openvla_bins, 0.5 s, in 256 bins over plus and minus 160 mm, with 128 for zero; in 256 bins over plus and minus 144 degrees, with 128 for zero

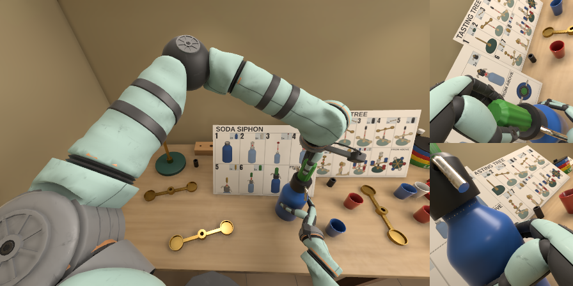R 276 203 597, -46 -38 80, 88 -33 35, 76, tips 14 -4 104, 19 84 104, 5 84 106. L 269 73 484, -6 85 52, -54 41 -73, 26, tips 13 -20 104, 17 -60 105, 3 -57 105. Base. Head 34 38. Camera 646, -4 -75 -66

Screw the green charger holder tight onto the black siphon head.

128 128 128 128 128 128 194 128 128 128 128 128 128 128 128 128 130 128 128 129 160 156 35 129 123 124 128 132 126 128 130 127 128 128 128 128 128
